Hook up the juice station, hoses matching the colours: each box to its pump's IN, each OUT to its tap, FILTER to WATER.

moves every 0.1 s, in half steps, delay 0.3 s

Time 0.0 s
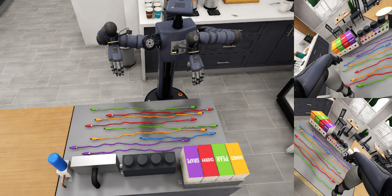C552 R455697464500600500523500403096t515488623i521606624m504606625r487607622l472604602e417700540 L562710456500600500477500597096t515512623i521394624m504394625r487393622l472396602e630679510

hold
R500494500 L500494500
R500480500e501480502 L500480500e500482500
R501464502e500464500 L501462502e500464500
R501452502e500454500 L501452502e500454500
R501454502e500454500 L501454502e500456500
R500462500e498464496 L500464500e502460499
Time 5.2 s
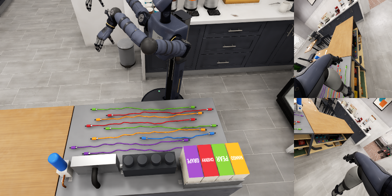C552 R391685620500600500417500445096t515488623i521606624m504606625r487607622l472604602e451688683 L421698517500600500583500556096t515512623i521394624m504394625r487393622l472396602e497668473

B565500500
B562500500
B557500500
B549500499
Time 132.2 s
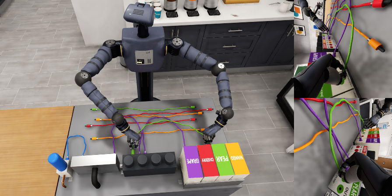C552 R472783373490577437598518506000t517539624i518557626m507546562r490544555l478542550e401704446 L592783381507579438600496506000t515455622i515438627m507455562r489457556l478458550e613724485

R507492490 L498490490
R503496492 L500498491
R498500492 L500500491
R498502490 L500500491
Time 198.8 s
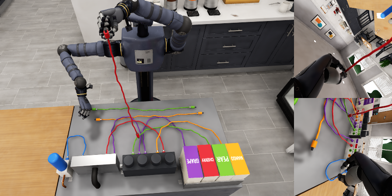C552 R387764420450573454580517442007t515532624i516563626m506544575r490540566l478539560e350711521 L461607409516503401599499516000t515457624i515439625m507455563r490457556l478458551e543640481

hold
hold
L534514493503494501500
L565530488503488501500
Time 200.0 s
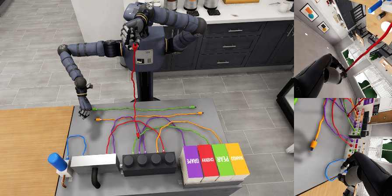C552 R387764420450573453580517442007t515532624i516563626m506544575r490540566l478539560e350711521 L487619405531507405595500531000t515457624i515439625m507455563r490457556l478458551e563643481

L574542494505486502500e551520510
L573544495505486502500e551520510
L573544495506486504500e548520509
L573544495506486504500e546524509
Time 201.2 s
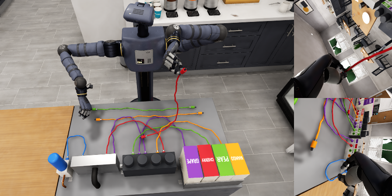C552 R388764420450573453580517442007t515532624i516563626m506544575r490540566l478539560e350712521 L535648403557519420582499558000t515457624i515439625m507455563r490457556l478458551e595657487

L564554501505486506500e534532517
L564554501505486506500
L564556501507486506500
L563558504507486506500
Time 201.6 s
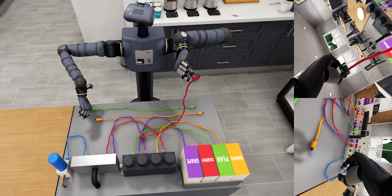C552 R388764420450573454580517442007t515532624i516563626m506544575r490540566l478539560e350712521 L550660403564524427575499566000t515457624i515439625m507455563r490457556l478458551e604664491

L563560504505486506500
L562560505505486506500
L559560504505486506500
L557562504505486506500e523532522
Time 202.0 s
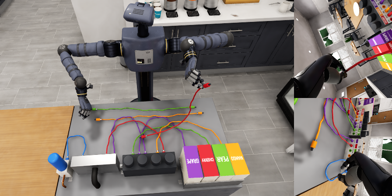C552 R388764420450573454580517442007t515532624i516563626m506544575r490540566l478539560e350712521 L564673404570530435568500573000t515457624i515439625m507455563r490457556l478458551e611672494

L555564505505486506500e522530525
L556562507505486506500
L554566508505486506500
L554568508505486506500
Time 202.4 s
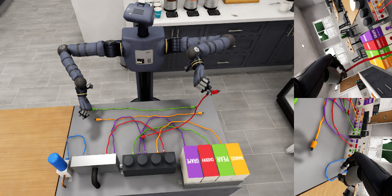C552 R388764420450573453580517442007t515532624i516563626m506544575r490540566l478539560e350711521 L577686405574536443561500580000t515457624i515439625m507455563r490457556l478458551e617680499

L553568509505486506500
L550568508504486509500
L548568509504486509500
L547570511504488509500
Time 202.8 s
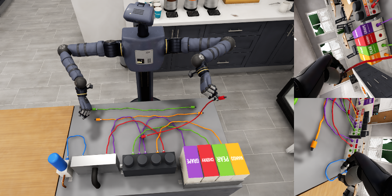C552 R388764420450573454580517442007t515532624i516563626m506544575r490540566l478539560e350711521 L589700407578541453552500585000t515457624i515439625m507455563r490457556l478458551e621688504

L547572511504488509500
L546572509503486507500
L544572510503486507500t506463477i509542476
L541574512504488509500t504469484i507536483m500500499r500499499l500500499e506514522
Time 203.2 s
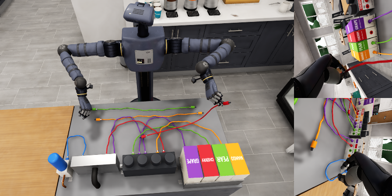C552 R388764420450573454580517442007t515532624i516563626m506544575r490540566l478539560e350711521 L599716410579548461544500590000t515457624i515439625m507455563r490457556l478458551e624695509

L539574513504488509500t503477489i505529488m500499498r500499498l500499498
L540572515502486510500t502480491i504524491r500499499l500500499
L539576513502486510500t502481492i503521492m499500500
L539576513502488510500t500485495i501515495m500501502r500501502l501501501
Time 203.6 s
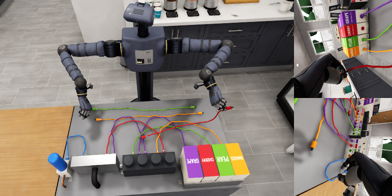C552 R388764420450573454580517442007t515532624i516563626m506544575r490540566l478539560e350712521 L608732412579554471535500594000t515459624i516441626m507455562r490457555l478458551e626700513

L535578515504488509500t500490497i500509497m500501504r500501503l501501503
L534578515502488510500m500501505r500502504l501501504
L534578515502488510500
L534578515502488510500t501488496i502511496m500501503r500501502l501501502
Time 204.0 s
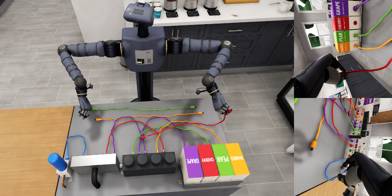C552 R388764420450573454580517442007t515532624i516563626m506544575r490540566l478539560e350712521 L617748416577560480525500597000t515461625i516443626m506455562r490457556l478458550e626704516

L531578514502488510500
L529576515502488508500t501490496i501509497
L525568515502488508500t501489496i501510497
L518550511501492506500t502488496i502511496
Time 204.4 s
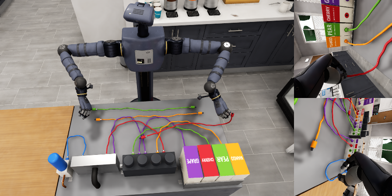C552 R388764420450573453580517442007t515532624i516563626m506544575r490540566l478539560e350712521 L624765419574566488516500599000t515457624i517447625m506456567r490459560l479460554e627707517

Lt502488495i502512495
L500504500t502486494i502514494
Lt503485494i503514494
Lt502489496i502510496m500500497r500499498l500499498
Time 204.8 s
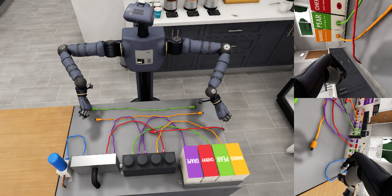C552 R388764420450573454580517442007t515532624i516563626m506544575r490540566l478539560e350712521 L629778422572569494509500600000t514457624i517447625m507457568r490459560l479460554e626709516

L500500500t501498499i500501499r500499497
Lt500499499i499500500r500500498
Lt500505500i499496501m500500502r500501501l501501501
Lt500513501i499489501r500501505l500500503
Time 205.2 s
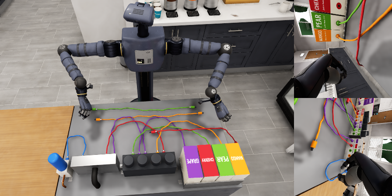C552 R388764420450573454580517442007t515532624i516563626m506544575r490540566l478539560e350712521 L628778422572569493510500600000t515457624i518447625m507456566r490458559l479459553e626709516

Lt501518501i499485501m500500507r500501504l500501504
Li499488500m500500505l500501502
Lm500499504r500500502l500500502
Lt500502500m500500502r500500502l500500502
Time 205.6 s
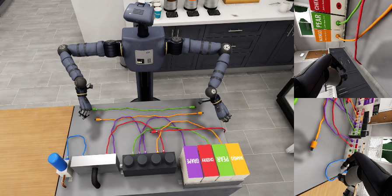C552 R388764420450573454580517442007t515532624i516563626m506544575r490540566l478539560e350712521 L628778422572569493510500600003t514465624i516439626m507456567r490459561l478460555e626709516

Lm500500502r500500502
Lr500500502l500500502
Lr500500502
Ll501500501
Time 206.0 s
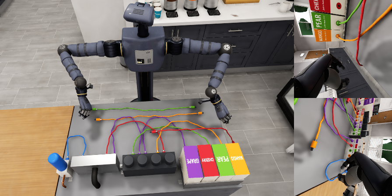C552 R388764420450573454580517442007t515532624i516563626m506544575r490540566l478539560e350712521 L628778422572569493510500600018t515476624i515430626m507456573r490459564l478460558e626709516

hold
Ll501501500
Ll500501500
hold
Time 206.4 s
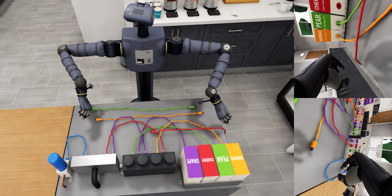C552 R388764420450573454580517442007t515532624i516563626m506544575r490540566l478539560e350712521 L628778422572569493510500600018t515476624i515430626m507456574r490460566l479460559e626709516

hold
hold
hold
hold
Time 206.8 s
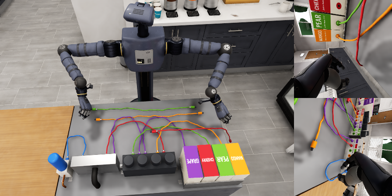C552 R388764420450573454580517442007t515532624i516563626m506544575r490540566l478539560e350712521 L628778422572569493510500600018t515476624i515430626m507456574r490460566l479461559e626709516

L497500499
hold
hold
hold
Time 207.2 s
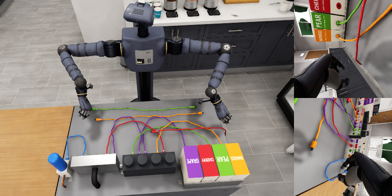C552 R388764420450573454580517442007t515532624i516563626m506544575r490540566l478539560e350712521 L628778422572569493510500600018t515476624i515430626m507456574r490460566l479461559e626709516

hold
hold
hold
hold
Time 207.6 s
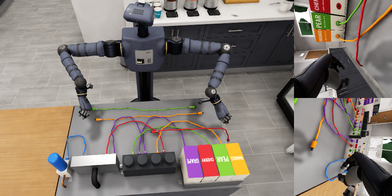C552 R388764420450573454580517442007t515532624i516563626m506544575r490540566l478539560e350712521 L628778422572569493510500600018t515476624i515430626m507456574r490460566l479461559e626709515

hold
hold
hold
hold
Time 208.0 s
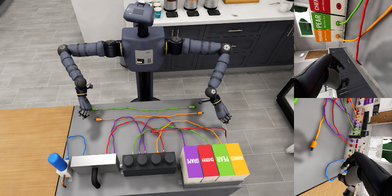C552 R388764420450573454580517442007t515532624i516563626m506544575r490540566l478539560e350712521 L628778422572569493510500600018t515476624i515430626m507456574r490460566l479461559e626709515

hold
hold
hold
hold
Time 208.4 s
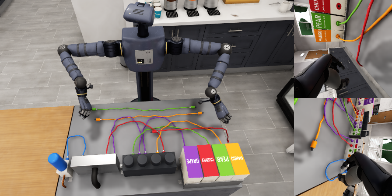C552 R388764420450573454580517442007t515532624i516563626m506544575r490540566l478539560e350712521 L628778422572569493510500600018t515476624i515430626m507456574r490460566l479461559e626709515

hold
hold
hold
hold
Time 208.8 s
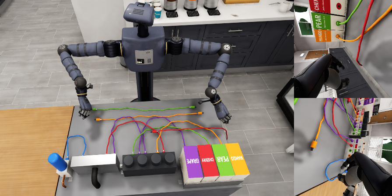C552 R388764420450573454580517442007t515532624i516563626m506544575r490540566l478539560e350712521 L628778422572569493510500600018t515476624i515430626m507456574r490460566l479461559e626709515

hold
hold
hold
hold
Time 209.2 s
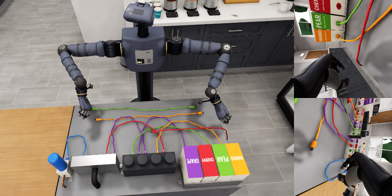C552 R388764420450573454580517442007t515532624i516563626m506544575r490540566l478539560e350712521 L628778422572569493510500600018t515476624i515430626m507456574r490460566l479461559e626709515

hold
hold
hold
R514502498500502500500 L502502499500498504500t500496500i500503500
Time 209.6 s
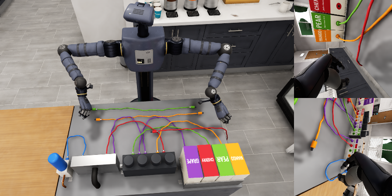C552 R388764420450573454580517442007t515532624i516563626m506544575r490540566l478539560e350712521 L628778422572569493510500600018t515476624i515430626m507456574r490460566l479461559e626709515

R531504496501506502500 L503502497501498511500t501489498i501510498r500500499
R552506494501510502500 L506502493502496519500t500497500i500502500r500500501
R566508491500512500500 L507504490502496523500t501487497i501512497m500500499r500500499l500500499
R584510490499514498500 L508508490503494530500t499503501i499497501m500500501r500500501l501500500
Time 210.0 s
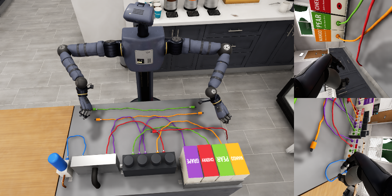C552 R389764420450573454579517441007t515532624i516563626m506544575r490540566l478539560e350711520 L628779422570571494509500600015t515474624i515432626m507456574r490460566l479461559e626709515

R596510489497518495500 L510510489503494534500i499496501
R602510486494518492500e539472379 L509510487501494535500l500500501
R602510486491518491500 L509512487501492535500
R600508487489518490500 L510514489502492537500
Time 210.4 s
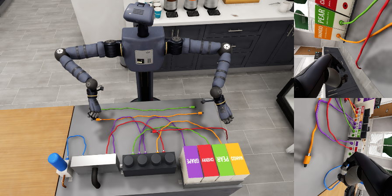C552 R404766418446573459573517434007t515532624i516563626m506544575r490540566l478539560e352707505 L629780420556583498505499600005t515467624i516437625m507456574r490460566l479461559e626708516

R601510489488520488500 L508514490502494537500
R601508489488520488500 L508516490499494536500
R600506487488518488500e588510400 L510518489499492536500
R600504487486518489500e599514408 L511518490499492531500
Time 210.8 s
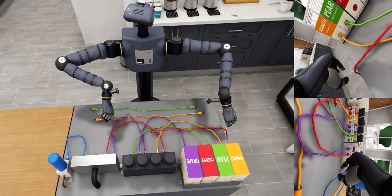C552 R426768416445574461564508424007t515532624i516563626m506544575r490540566l478539560e362703479 L630784418532595501500499600012t515472625i515433626m507456575r490460566l478461560e626708516

R600504487485518491500e606522416 L507516492499494527500
R600506487488518492500e610530429 L504512494498496521500
R601500484488518492500e611526440 L502504495498498514500
R600504487490518493500e616528451
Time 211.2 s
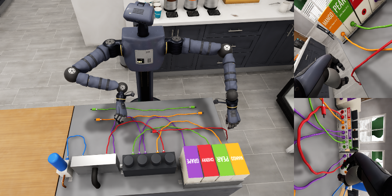C552 R448769413446575462553495415007t515532624i516563626m506544575r490540566l478539560e381705458 L631788415509600501495499600012t515472625i515433626m507456575r490460566l478461560e626708513

R600502487491516495500e615530462 L500502500
R600504487494516496500e617526472
R600504487497518497500
R601508489497518499500
